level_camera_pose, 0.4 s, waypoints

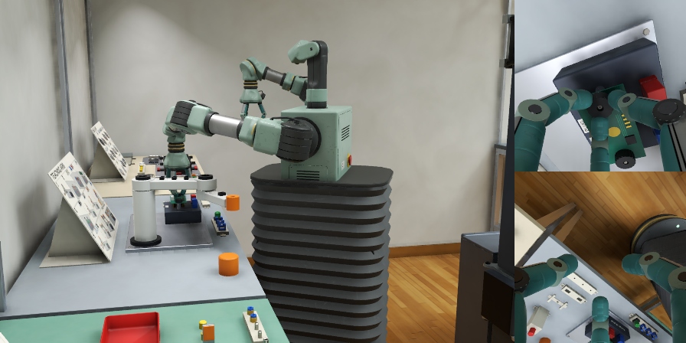R -28 224 2334, 0 100 -1, 43 -1 -90, 49, tips 0 -33 147, 28 16 146, -28 16 147. L -295 435 1960, 0 100 -1, 94 0 34, 19, tips 0 17 147, 15 -9 146, -15 -9 146. Base. Camera 522, 0 18 98, 100 1 0
R493556834500600499543499410049t500500500i500500500m500500500 L426609740500600499594500534019t500500500i500500500m500500500 B500500500

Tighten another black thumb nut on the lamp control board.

R493556833500600499543499410049t500501500m501499500 L427608740500600499599500512024t500504500i502498501m497499500
